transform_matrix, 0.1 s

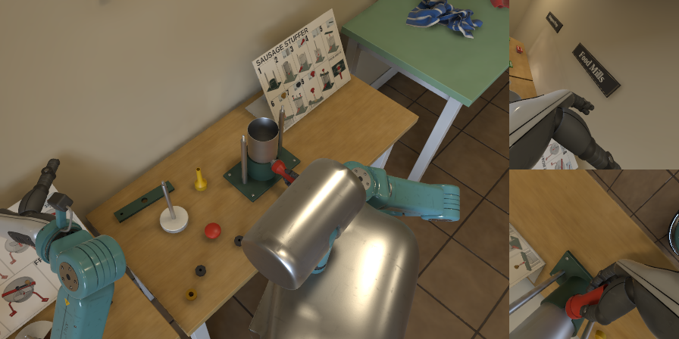R 262 -444 853, 93 -37 0, -5 -11 -99, 22, tips 16 27 125, 24 64 126, 6 64 125. L 540 132 1468, 64 -76 -11, -75 -65 14, 96, tips 15 12 123, 21 -106 124, 4 -106 125. Base. Camera 44 336 2048, 23 -52 -82, -92 -40 0
right matrix: -0.365 -0.048 0.930 0.262 -0.923 -0.113 -0.368 -0.444 0.123 -0.992 -0.003 0.853; gripper: 0.022; thumb: 0.016 0.027 0.125; index: 0.024 0.064 0.126; middle: 0.006 0.064 0.125
left matrix: 0.176 -0.748 0.640 0.540 0.007 -0.649 -0.761 0.132 0.984 0.139 -0.109 1.468; gripper: 0.096; thumb: 0.015 0.012 0.123; index: 0.021 -0.106 0.124; middle: 0.004 -0.106 0.125
base: 0.000 0.000 0.000

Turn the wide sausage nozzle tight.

right matrix: -0.321 -0.180 0.930 0.263 -0.807 -0.461 -0.368 -0.445 0.495 -0.869 0.003 0.852; gripper: 0.025; thumb: 0.015 0.026 0.124; index: 0.024 0.066 0.126; middle: 0.006 0.067 0.125
left matrix: 0.177 -0.748 0.640 0.541 0.007 -0.649 -0.761 0.132 0.984 0.139 -0.109 1.467
